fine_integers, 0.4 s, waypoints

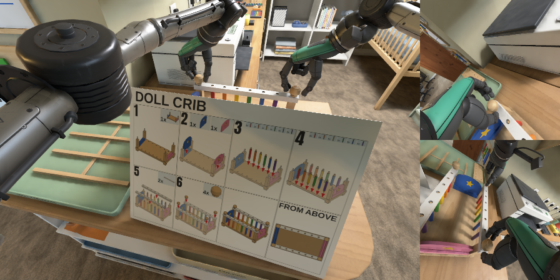R 691 -114 159, -1 0 -100, 47 88 0, 33, tips 15 22 125, 24 70 125, 6 71 125, -10 41 66, -22 39 60. L 725 173 162, 1 0 -100, -45 -89 0, 33, tips 15 -23 124, 24 -70 125, 7 -71 126, -10 -40 66, -21 -39 60. Base. Head 11 34. Camera 172 17 454, 68 16 -71, 19 -98 -4
69112,-11391,15878,-7628,-30340,10,3322,1520,2231,12455,2385,7010,12538,642,7095,12545,-961,4051,6627,-2152,3861,5959,72526,17313,16174,30555,-7276,171,3274,1490,-2280,12432,2360,-7021,12523,665,-7088,12552,-977,-4034,6618,-2142,-3901,5965,0,0,0,1992,5994

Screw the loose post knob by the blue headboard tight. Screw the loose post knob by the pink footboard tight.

69170,-11376,15921,-5853,-30736,8,3365,1531,2224,12456,2386,6981,12544,641,7101,12541,-962,4053,6643,-2123,3875,5893,72380,17254,16110,30911,-5452,180,3293,1475,-2292,12432,2370,-6965,12526,667,-7084,12553,-982,-3985,6564,-2084,-3899,5911,10,-7,2,1986,5991
